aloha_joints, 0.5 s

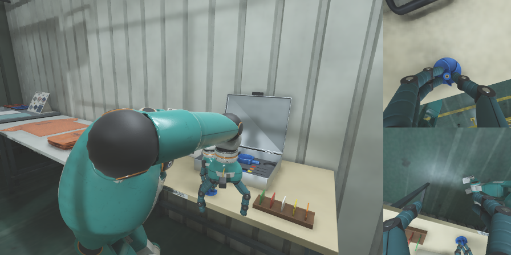R joints -16 118 47 129 -65 81 68, 328 -303 153, 0 0 -100, -96 28 0, 96, tips 0 -57 146, 12 56 147, -12 56 147. L joints 98 39 -72 121 -97 93 41, 357 20 34, 5 3 -100, 49 -87 0, 15, tips 0 17 146, 12 -15 147, -12 -16 147. Torso joints 436. Base. Camera 191 -789 511, 9 96 -25, 100 -9 1
[1.711, 0.683, -1.263, 2.105, -1.693, 1.620, 0.717, 0.12, 0.000, 0.017, 0.146, 0.012, -0.015, 0.147, -0.012, -0.016, 0.147, -0.272, 2.059, 0.821, 2.256, -1.130, 1.418, 1.190, 0.76, 0.000, -0.057, 0.146, 0.012, 0.056, 0.147, -0.012, 0.056, 0.147, 0.436, 0.000, 0.000, 0.000]

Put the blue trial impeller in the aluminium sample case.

[1.712, 0.683, -1.263, 2.104, -1.692, 1.620, 0.717, 0.00, 0.000, 0.010, 0.145, 0.012, -0.009, 0.146, -0.012, -0.010, 0.146, -0.272, 2.059, 0.821, 2.256, -1.130, 1.418, 1.190, 0.76, 0.000, -0.058, 0.146, 0.012, 0.057, 0.146, -0.012, 0.056, 0.146, 0.436, 0.000, 0.000, 0.000]
